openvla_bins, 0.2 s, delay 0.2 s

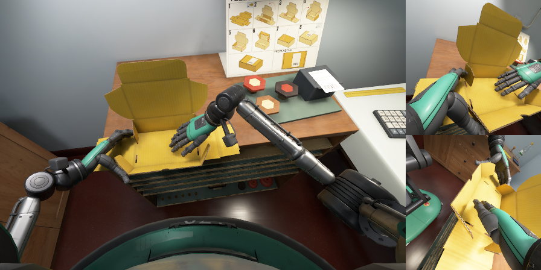R 1 38 591, 18 50 85, -98 15 11, 30, tips 55 104 74, 27 143 97, 4 153 102, -17 145 97, -40 123 85. L -218 64 549, 81 21 55, 13 84 -52, 96, tips 15 36 106, 19 -129 107, 4 -131 108, -12 -131 105, -31 -125 83. Base. Head 0 54. Camera 1358, 0 -54 -84

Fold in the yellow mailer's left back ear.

128 128 128 128 128 128 39 128 128 128 128 128 128 128 128 128 128 128 128 128 128 128 112 118 133 130 139 129 255 128 128 128 128 128 128 128 128 128 128 128 128 128 128 128 128 128 128 128 128
